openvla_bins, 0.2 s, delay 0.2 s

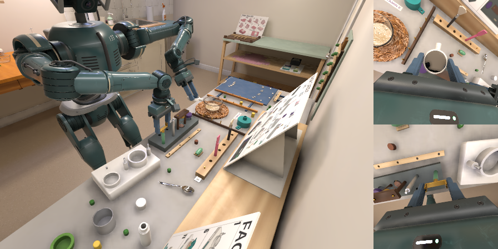R -101 10 811, -5 81 59, -56 46 -68, 54. L 34 -137 929, 46 86 21, -32 38 -87, 58. Base. Camera 605, 4 -81 -59

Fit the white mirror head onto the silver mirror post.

127 118 118 128 128 128 147 119 132 116 88 72 111 112 128 128 128
